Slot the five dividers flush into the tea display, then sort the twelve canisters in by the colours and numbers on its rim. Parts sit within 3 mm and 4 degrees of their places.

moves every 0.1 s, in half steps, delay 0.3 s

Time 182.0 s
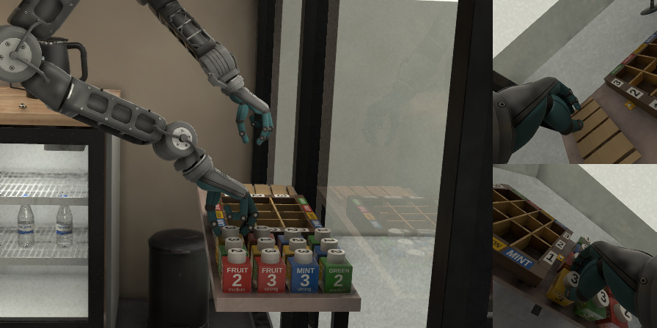C512 R495623657508600500599492510035t515521624i524571625m506572625r490540566e393533625 L509599784500600500401500511020t515471624i524436625m506436625r490460566e431501843

Rt500503499m500499499
Rt501508498i499496499m500496499r500500498
Rt501512497i499493498m500493498r500500497
R500500500t501512497r500500497
R500484500t501513497i499493498m500493498r500500497
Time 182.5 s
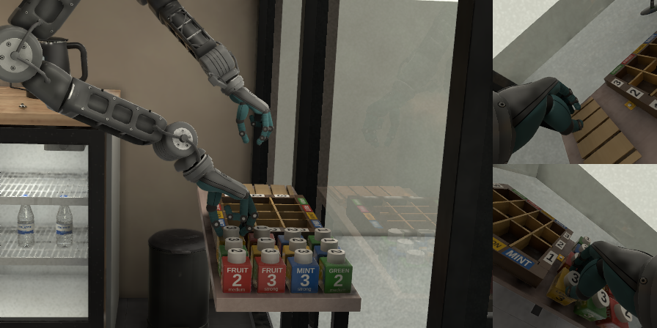C512 R495623657508600500599492510030t515524624i524568626m506569625r490540566e393533625 L509599784500600500401500511020t515471624i524436625m506436625r490460566e431501843

R500464500r500500497
R500434500r500500497
R500412500r500500497
R503416500
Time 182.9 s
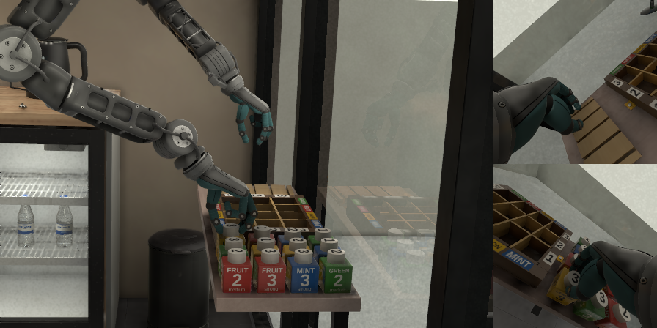C512 R495622657508600500599492510027t515525624i524567625m507568625r490540562e393532625 L509599784500600500401500511020t515471624i524436625m506436625r490460566e431501843

R509434509r500501497
R525456532e513514508
R542476556e531538534
R557490575500502500500r500501499e555554540
